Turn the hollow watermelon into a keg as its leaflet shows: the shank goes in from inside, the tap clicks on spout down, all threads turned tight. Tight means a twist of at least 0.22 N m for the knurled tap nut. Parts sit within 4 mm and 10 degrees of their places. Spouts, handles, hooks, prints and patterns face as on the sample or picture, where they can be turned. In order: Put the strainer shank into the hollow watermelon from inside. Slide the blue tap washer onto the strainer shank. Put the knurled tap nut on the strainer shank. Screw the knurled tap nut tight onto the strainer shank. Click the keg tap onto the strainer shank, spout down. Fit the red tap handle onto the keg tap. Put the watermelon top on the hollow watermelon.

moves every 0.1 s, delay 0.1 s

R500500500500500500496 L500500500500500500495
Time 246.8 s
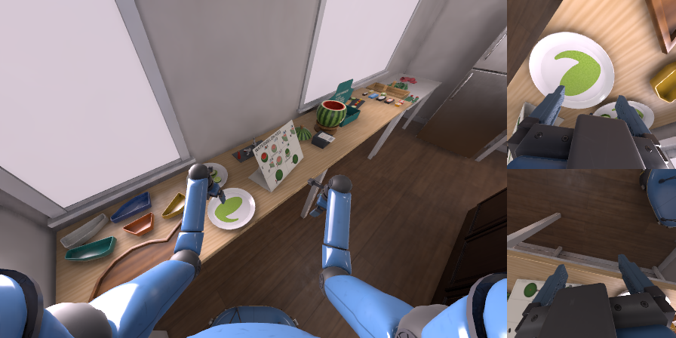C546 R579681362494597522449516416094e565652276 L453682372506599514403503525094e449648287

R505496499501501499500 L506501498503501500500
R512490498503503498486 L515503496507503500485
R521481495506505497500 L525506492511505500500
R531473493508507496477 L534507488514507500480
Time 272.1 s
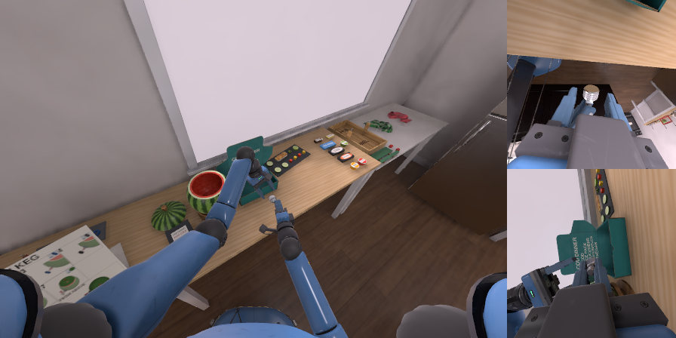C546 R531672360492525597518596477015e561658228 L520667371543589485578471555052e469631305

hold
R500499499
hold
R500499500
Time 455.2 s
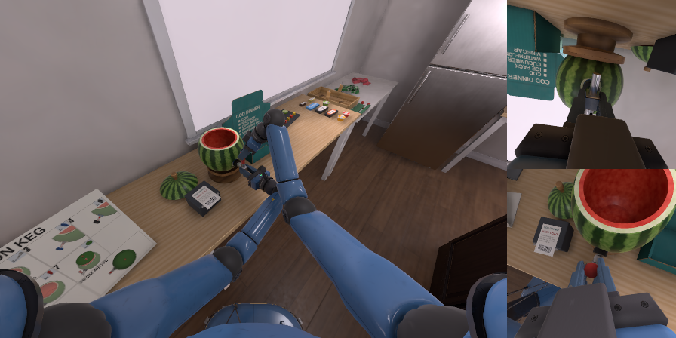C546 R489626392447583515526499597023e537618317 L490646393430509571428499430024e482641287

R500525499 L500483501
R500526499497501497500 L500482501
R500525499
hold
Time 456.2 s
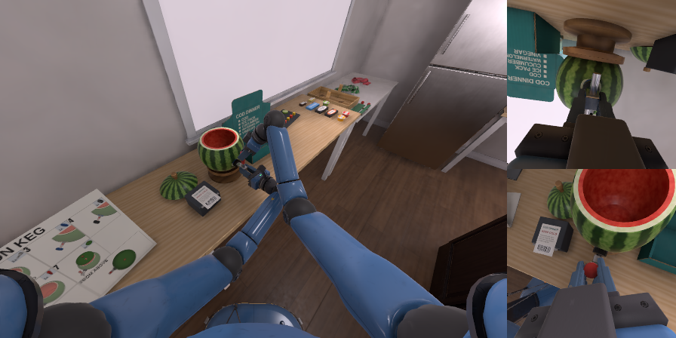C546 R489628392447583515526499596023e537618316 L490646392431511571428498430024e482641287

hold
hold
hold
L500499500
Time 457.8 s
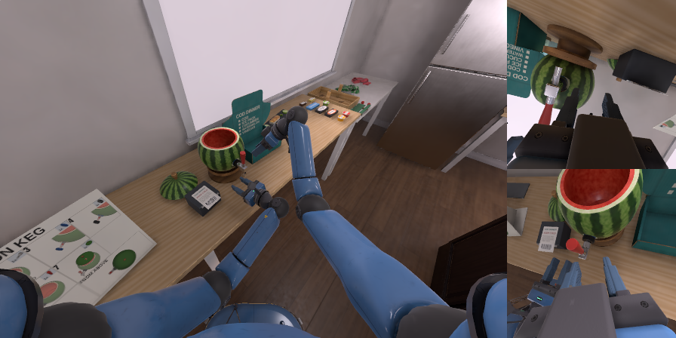C546 R506624395438577515537512592042e549619318 L482650371429524566436517425044e473651272

R524521497502509507500 L461501496500491483500
R523522492503509505500 L462498502500491483500
R524522489503508503500 L464496507500491484500
R524523486503509503500 L465495511500491484500
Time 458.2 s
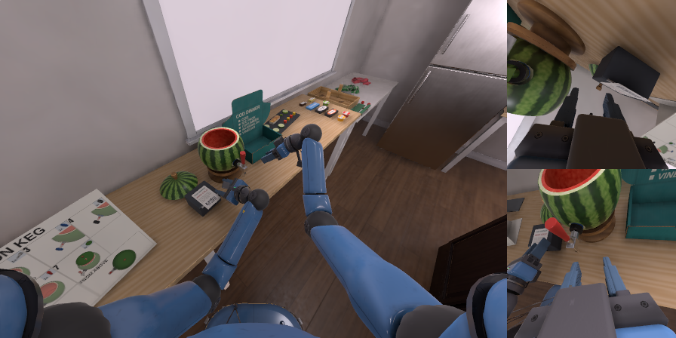C546 R517634394434570525547513587042e556631309 L464651369431544557453532418047e466653271

R524524483504509502500 L467493516500491484500
R525525478505509500500 L468492519500492483500
R527526474505510499500 L468492523500492483500
R526526471504511498500 L468491525500493483500
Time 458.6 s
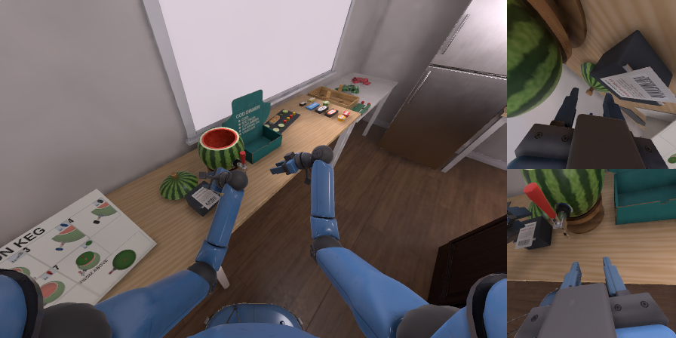C546 R528644386436567539559509580042e560644293 L449648376437561548474542413047e462650281

R526527468503511497500 L468491527499494482500
R526527466503510496500 L469492528498495482500
R526527465503510494500 L470493529497496483500
R524526465502511493500 L472495526496497483500
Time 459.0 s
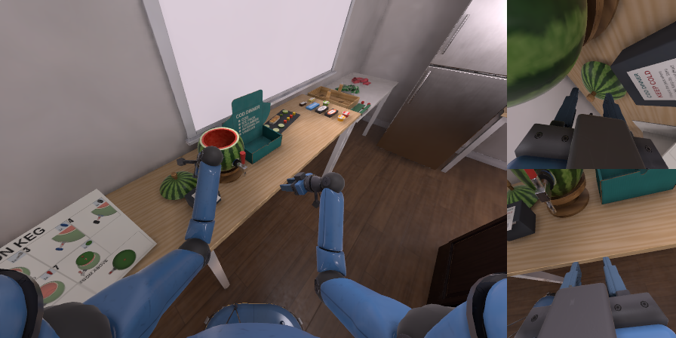C546 R540656372447566553572502570042e561654271 L435645388451577541494544411047e455642297

R523525465500510492500 L473496523496497482500
R522523466500509491500 L475497519495497482500
R520522468500508491500 L476498515494498483500
R517521470499506491500 L478500510494498483500
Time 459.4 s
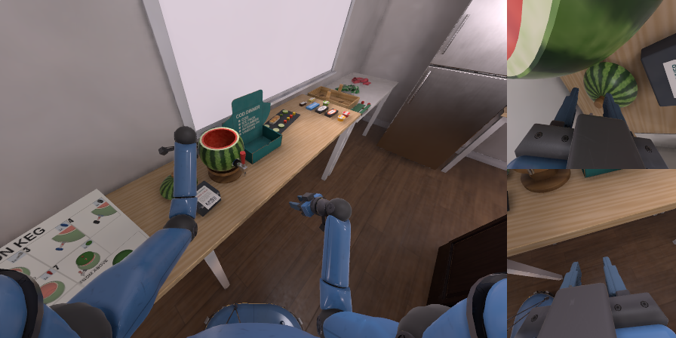C546 R551667356464571561581492558042e558659249 L422643399472590533510537408047e444630310

R516519472498505490500 L479502506493498482500
R515517474498505489500 L481503501494498482500
R514517476498504489500 L482504497495497483500
R513516478498502488500 L482505492495497483500
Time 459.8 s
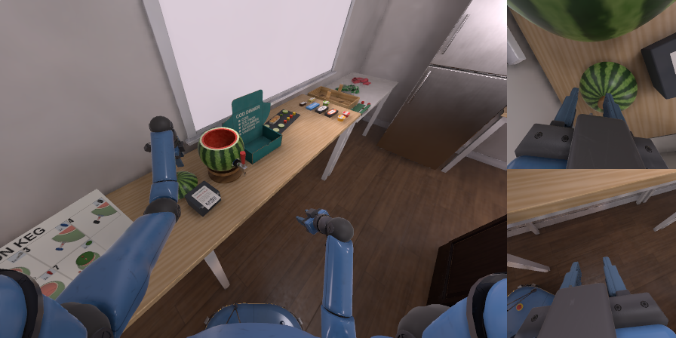C546 R558675345478576562584482552042e554659234 L414644402494597524520524405047e431619317

R512514480497501488500 L482506489496497482500
R511513482497501488500 L483508486497496482500
R509512485498500488500 L484509484497496483500
R507510488498499489500 L486510483497496485500
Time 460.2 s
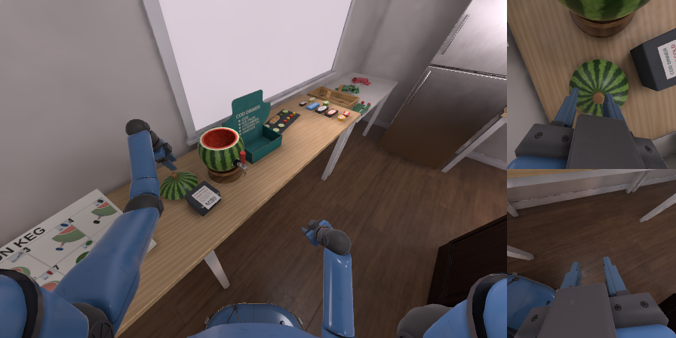C546 R564683335496581559580467550042e553657224 L405647397523596517531509405047e420614316

R506508491498498491500 L489508486498496487500
R503505496499499495500 L495505492
R501502499 L499501497500499498500
L501500500500500500500
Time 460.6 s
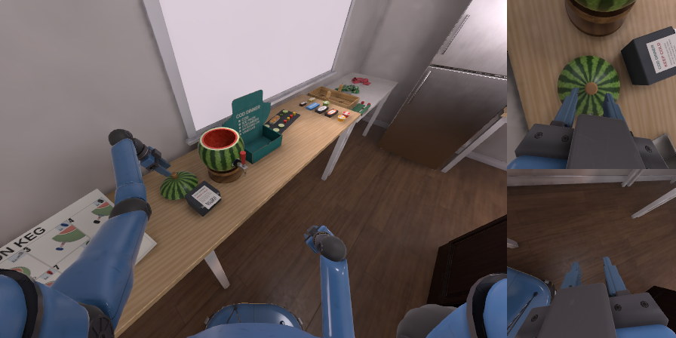C546 R566686331506582557574458552042e554656220 L401650392539591515537500407047e413615313

R501499500500500500500
R500499500
L501505501
L503511502
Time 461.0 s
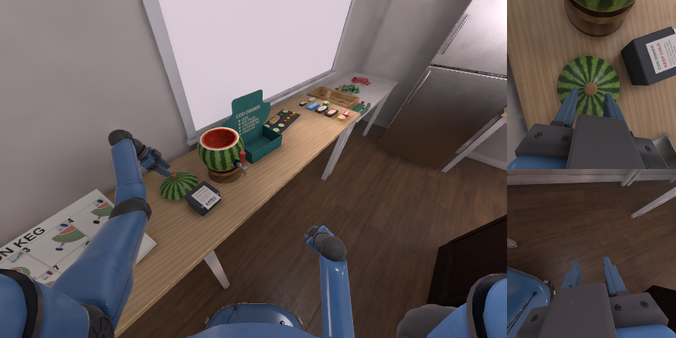C546 R566686331506582557574458552042e554656220 L400651392539591515537500407047e413615313

L507518503
L509521504500500500467
L508519503
L505513502
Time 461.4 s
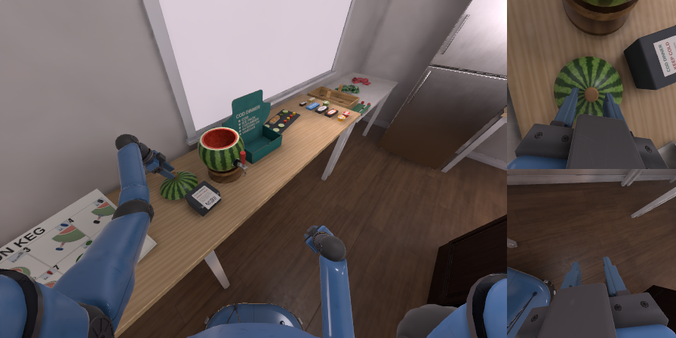C546 R566686331506582557574458552042e554656220 L403658393539591515537500407047e415616313

L503507501
hold
hold
hold
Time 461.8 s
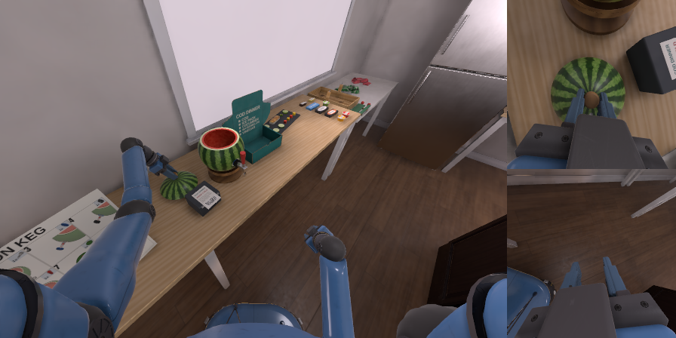C546 R566686331506582557574458552042e554656220 L404661394539591515537500407027e415617313

L501492501
L501479502
L500460508502499501500
L500446512504497502500
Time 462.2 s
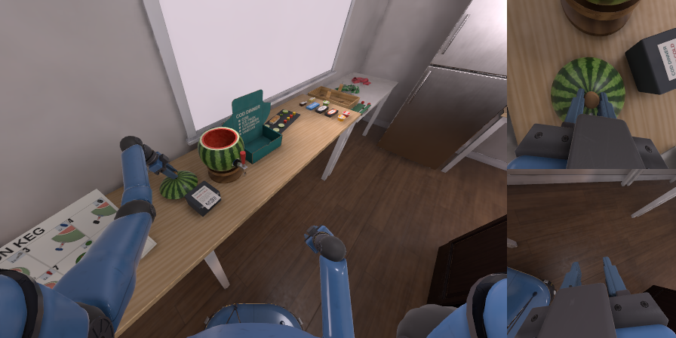C546 R566686330506582557574458552042e554656219 L405658394539591515537499407027e416616313

L501441515505496502500
L502443516503495501500
L503444517502493500500
L505444517501492499500
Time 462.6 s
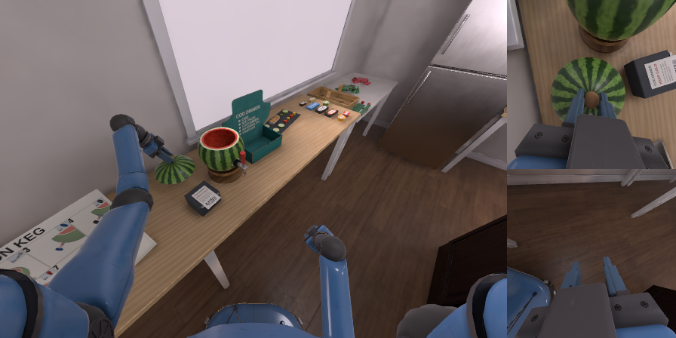C546 R566686331506582557574458552042e554656220 L405635401536591521542504409027e415607319

L507445515501491499500
L510445514501490500500
L514449513501489500500
L517456512501489499500
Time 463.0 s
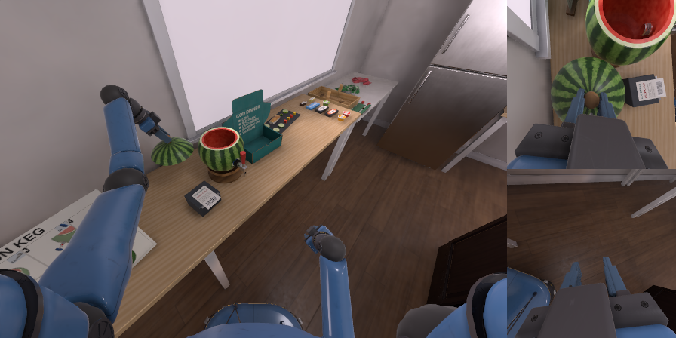C546 R567686330506582557574458552042e554656219 L408615407534590526553505415027e416592324

L515470509501491499500
L512482507501494500500
L517486508501493500500
L526485510501491499500
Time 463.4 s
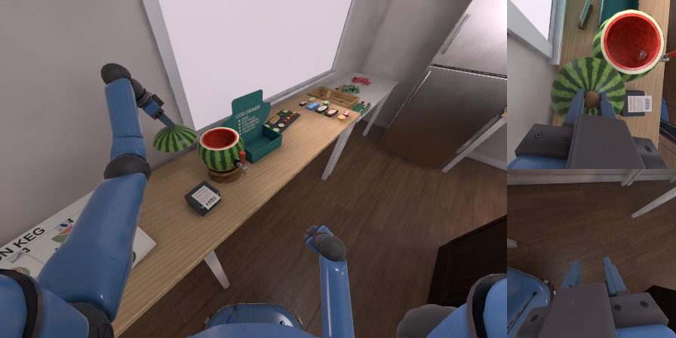C546 R566686331506582557574458552042e554656220 L415599413529590531566505425027e420585328

L540488512501490499500
L550492513501490499500
L555497512500491499500
L554500509499493499500
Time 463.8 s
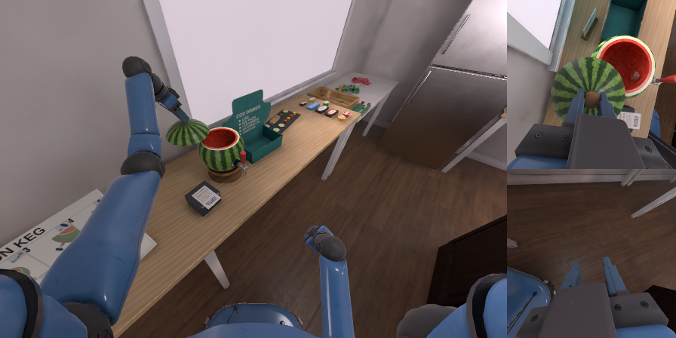C546 R567686331506582557574458552042e554656220 L428596418526590536575505434027e431585330

L553502506498495498500
L550502504498496498500
L541500502499497499500
L529498500499498499500
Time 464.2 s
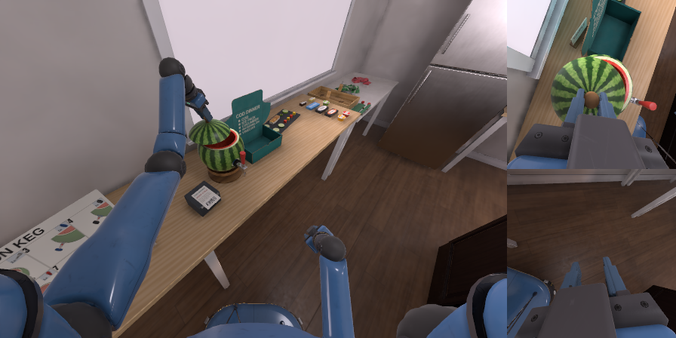C546 R566686331506582557574458552042e554656219 L455598422524590536582501443027e444585332

L514497498
hold
L499497498
hold
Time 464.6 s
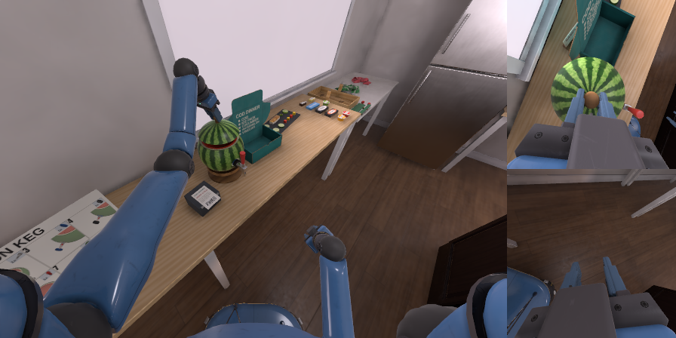C546 R566686331506582557574458552042e553656219 L462598423524591535583500445027e448585332

hold
hold
L501495498
L501495497
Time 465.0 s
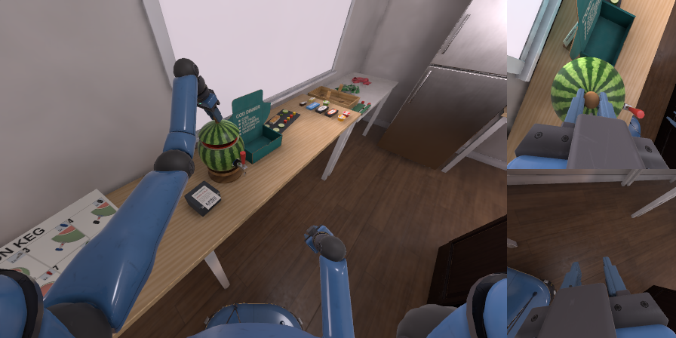C546 R566686331506582557574458552042e554656219 L462599423524591535583500445027e449585332

hold
hold
hold
L500504498500500500500
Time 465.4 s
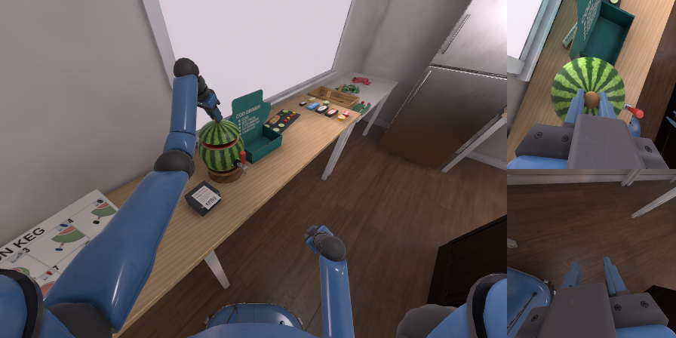C546 R566686331506582557574458552042e554656219 L463598423524591535583500445027e449585332

L499512497
L499514498
L499511498500499500500
L499507498
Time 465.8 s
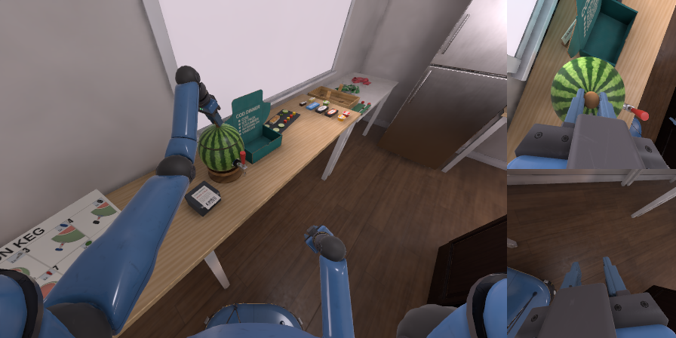C546 R566686331506582557574458552042e554656219 L462604422524591535583500445027e449589331

L500504498500500500500
hold
hold
hold
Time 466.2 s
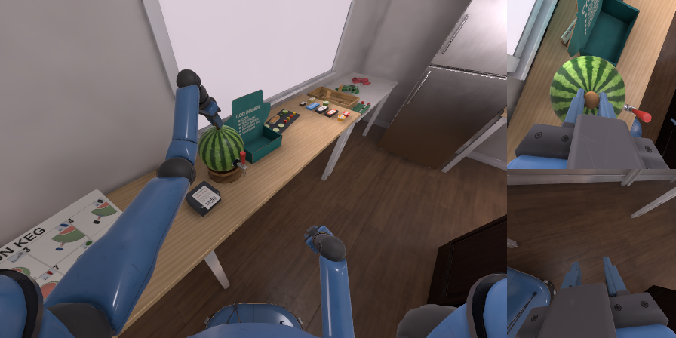C546 R566686331506582557574458552042e554656220 L462606423523591535584500445027e448591331

L500497499500500500500
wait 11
L500499499500500500521
hold
hold
hold
hold
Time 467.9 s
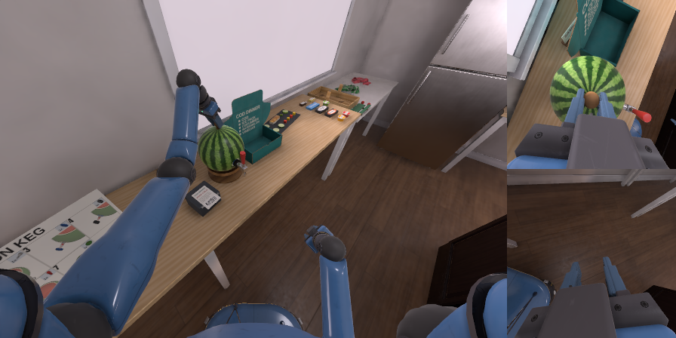C546 R566686331506582557574458552042e554656220 L462606423523591535584500445027e448591331

hold
L500500499
R500500500 L499496498
L498490496
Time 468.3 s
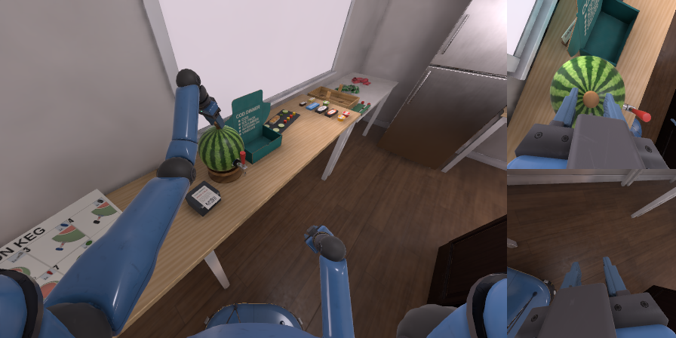C546 R566686331506582557574458552042e554656220 L462606422523591535584500445048e448591332

L496479494
L493468492501500500500
L491462494505500500500
L490463497508499500500
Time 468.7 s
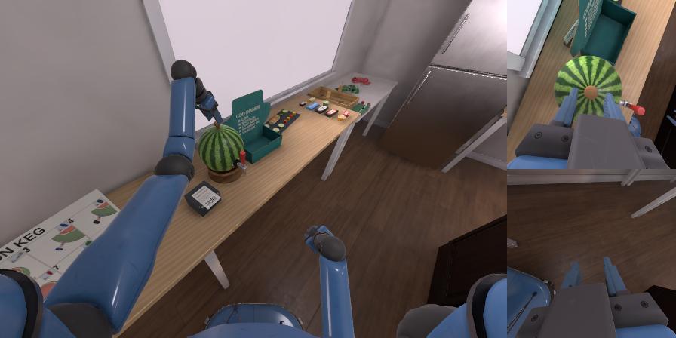C546 R566686331506582557574458552042e554656220 L460597420523590536584500445048e447588332

L491471499507499501500
L494480501505499501500
L498489501503499500500
hold
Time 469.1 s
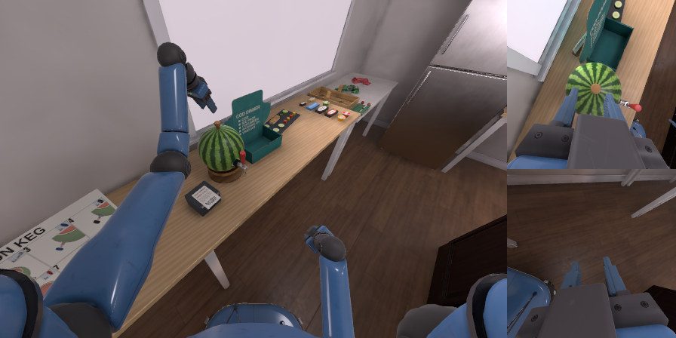C546 R566686331506582557574458552042e554656220 L457585419522587544584506447048e446586333

hold
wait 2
L499500500
L498501501
hold
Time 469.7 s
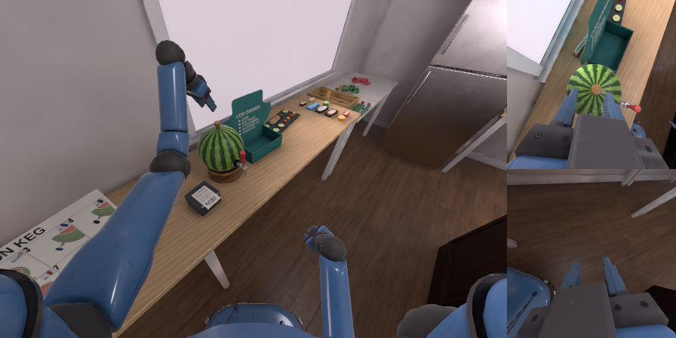C546 R566686331506582557574458552042e554656220 L456583420522586546585507447048e445586333

hold
hold
hold
hold
